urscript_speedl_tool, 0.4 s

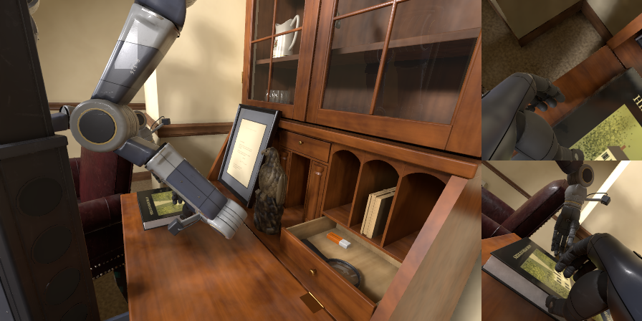R -166 351 601, -41 74 53, -46 -67 58, 34, tips 15 23 124, 21 71 125, 4 71 125, -12 72 122, -28 74 109. L -261 335 815, 57 71 -42, 15 -59 -79, 70, tips 15 -4 125, 21 -89 126, 4 -89 125, -12 -90 122, -27 -92 108. Camera 1127, 1 31 95, 100 -4 0

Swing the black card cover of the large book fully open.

speedl(in_tool([-0.009, 0.009, 0.067, 0.00, 0.00, 0.00]), a=5) # right
rq_move(165) # right
set_thumb([0.000, 0.000, 0.000]) # right
set_index([0.000, 0.000, 0.000]) # right
set_middle([0.000, 0.000, 0.000]) # right
set_ring([0.000, 0.000, 0.000]) # right
set_little([0.000, 0.000, 0.000]) # right
speedl(in_tool([-0.020, 0.010, 0.070, 0.00, 0.00, 0.00]), a=5) # left
rq_move(69) # left
set_thumb([0.000, 0.000, 0.000]) # left
set_index([0.000, 0.000, 0.000]) # left
set_middle([0.000, 0.000, 0.000]) # left
set_ring([0.000, 0.000, 0.000]) # left
set_little([0.000, 0.000, 0.000]) # left
